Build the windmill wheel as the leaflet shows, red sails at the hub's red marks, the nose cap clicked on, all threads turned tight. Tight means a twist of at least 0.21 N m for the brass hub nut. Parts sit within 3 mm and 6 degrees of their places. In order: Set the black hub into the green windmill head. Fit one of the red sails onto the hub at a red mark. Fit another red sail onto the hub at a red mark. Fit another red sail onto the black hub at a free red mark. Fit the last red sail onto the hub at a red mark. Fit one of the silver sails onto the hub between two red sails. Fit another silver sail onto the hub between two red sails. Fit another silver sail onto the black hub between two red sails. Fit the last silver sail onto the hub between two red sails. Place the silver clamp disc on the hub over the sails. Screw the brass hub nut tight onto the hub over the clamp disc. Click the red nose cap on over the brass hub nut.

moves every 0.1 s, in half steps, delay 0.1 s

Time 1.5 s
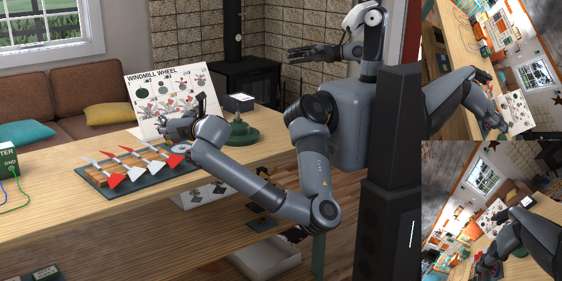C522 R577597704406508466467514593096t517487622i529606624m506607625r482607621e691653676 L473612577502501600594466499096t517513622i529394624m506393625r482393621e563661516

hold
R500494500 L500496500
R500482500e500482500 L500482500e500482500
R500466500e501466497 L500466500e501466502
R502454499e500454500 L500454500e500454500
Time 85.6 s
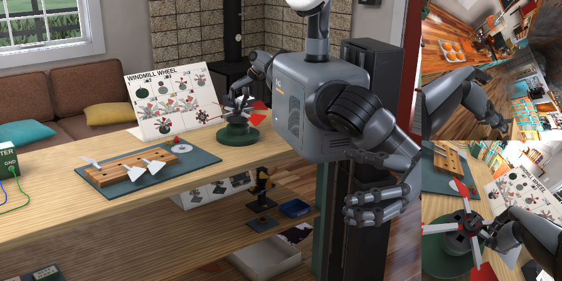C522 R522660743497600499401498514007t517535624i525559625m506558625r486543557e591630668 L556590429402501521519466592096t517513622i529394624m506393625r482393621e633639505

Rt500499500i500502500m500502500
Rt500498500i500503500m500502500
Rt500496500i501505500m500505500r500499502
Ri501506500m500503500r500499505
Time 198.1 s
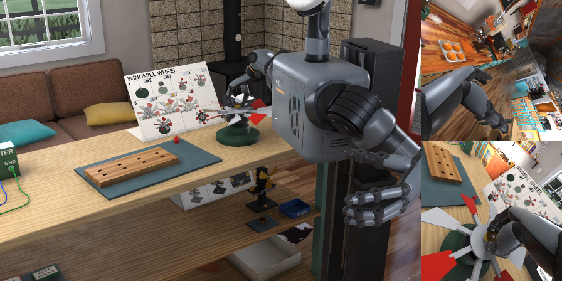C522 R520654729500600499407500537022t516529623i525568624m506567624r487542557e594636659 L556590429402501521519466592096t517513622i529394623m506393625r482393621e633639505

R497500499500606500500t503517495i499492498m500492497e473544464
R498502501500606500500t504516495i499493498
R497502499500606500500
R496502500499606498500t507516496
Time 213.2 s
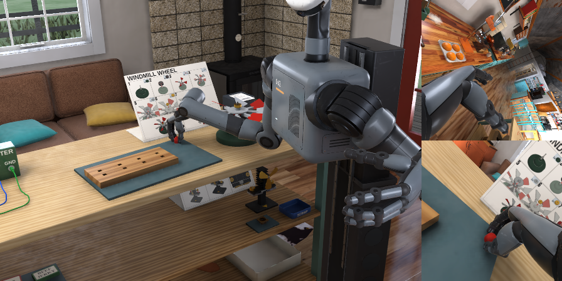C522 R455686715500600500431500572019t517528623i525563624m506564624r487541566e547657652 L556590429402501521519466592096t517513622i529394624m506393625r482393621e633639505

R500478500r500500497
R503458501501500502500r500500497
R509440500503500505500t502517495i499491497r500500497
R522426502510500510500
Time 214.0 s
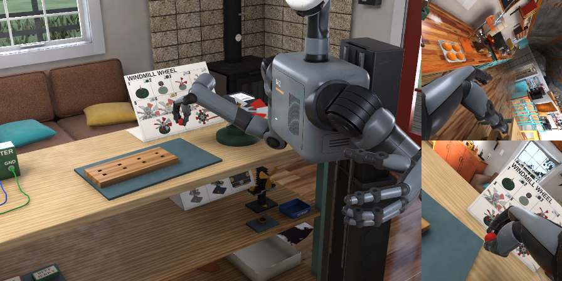C522 R463664717488598513432483571017t517530623i525563625m506564624r487541559e555658651 L556590429402501521519466592096t517513622i529394624m506393625r482393621e633639505

R590452518515500506500r500501499
R591460520508500498500r500501499e568482499
R591462520501502493500r500501499e564476508
R592462522491502489500
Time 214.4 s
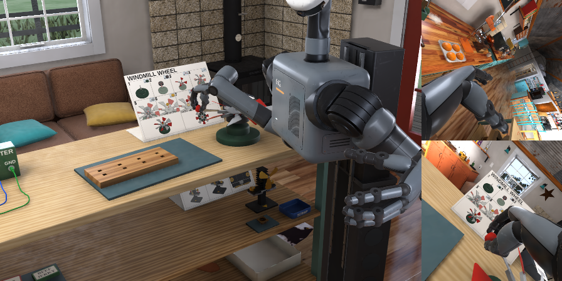C522 R481653721483595525433471568017t517530623i525563625m506564624r487542557e571656647 L556590429402501521519466592096t517513622i529394624m506393625r482393621e633639505

R593462524482500485500
R593464524477500483500
R592468525472500483500
R586478523474500487500
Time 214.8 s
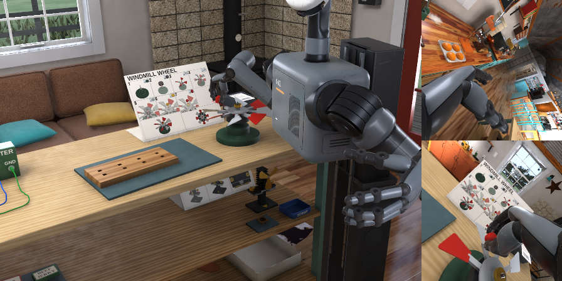C522 R502645725493599514432485571017t517530623i525563625m506564624r486543556e582648653 L556590429402501521519466592096t517513622i529394623m506393625r482393621e633639505

R575494520482500492500
R553508514491500496500
R529520507
R508520502499502498500
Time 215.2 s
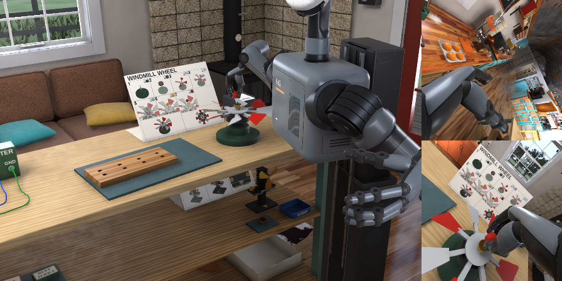C522 R519643729499600500431499572017t517530623i525563625m506564624r486543556e587643656 L556590429402501521519466592096t517513622i529394624m506393625r482393621e633639505

R500512500
R500504500
hold
R500500500
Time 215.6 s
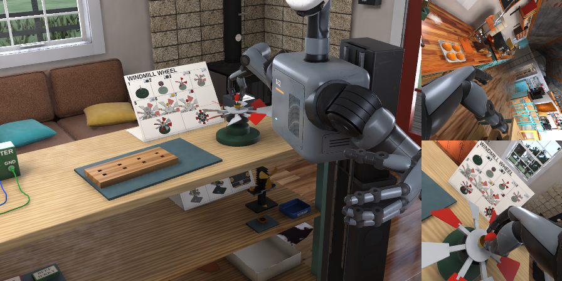C522 R520646729500600500431500573017t517530623i525563625m506564624r486543556e588644655 L556590429402501521519466592096t517513622i529394624m506393625r482393621e633639505

hold
hold
R500504500499500503500
R499506498
R499506498
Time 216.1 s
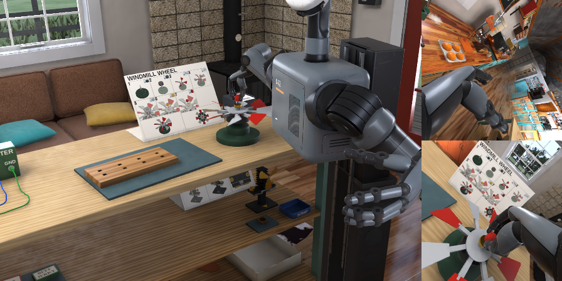C522 R520646729499600499431500573017t517530623i525563625m506564624r486543556e588644654 L556590429402501521519466592096t517513622i529394624m506393625r482393621e633639505

R500506500
R500508500
R500508500t504522493m500489496
R500510500
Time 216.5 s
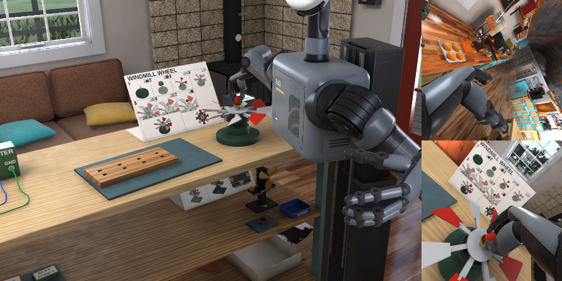C522 R520648729498600499431499573017t517530623i525563625m506564624r486543556e588645653 L556590429402501521519466592096t517513622i529394624m506393625r482393621e633639505

R500512500
R500508500
R500504500501500502500
hold
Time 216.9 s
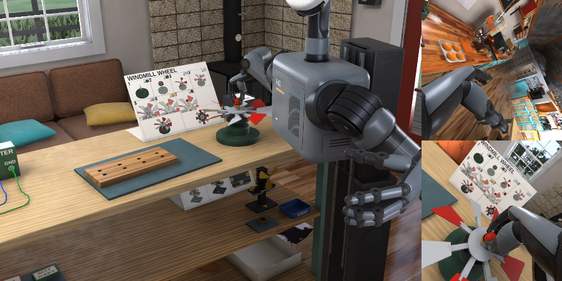C522 R520649729498600500431499573017t517530623i525563625m506564624r486543556e588645652 L556590428402501521519466592096t517513622i529394623m506393625r482393621e633639505

R500502500
Rt504526490i499486495m500488495
R500508500t504531487i499484494m500486493
R500514500i499483494
R500520500t504531487
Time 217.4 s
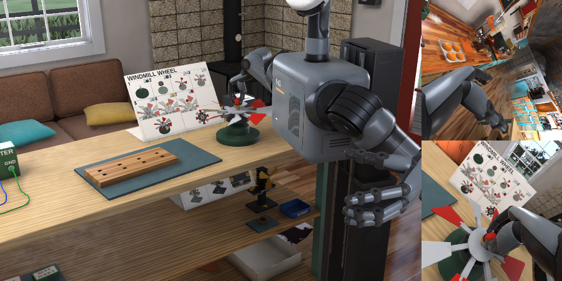C522 R520650729498600500431498573016t518530623i525562624m506564624r486543556e588646652 L556590428402501521519466592096t517513622i529394624m506393625r482393621e633639505

R499522503m500486494
hold
hold
R499512503
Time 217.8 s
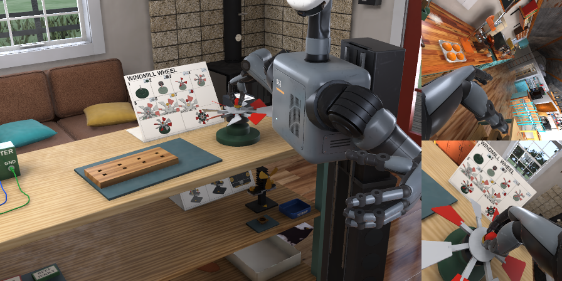C522 R520650729497600501431497573015t518531623i525562624m506563623r486543556e587646651 L556590428402501521519466592096t517513622i529394624m506393625r482393621e633639505

R501504502
R501498502
R501494502
R500494500
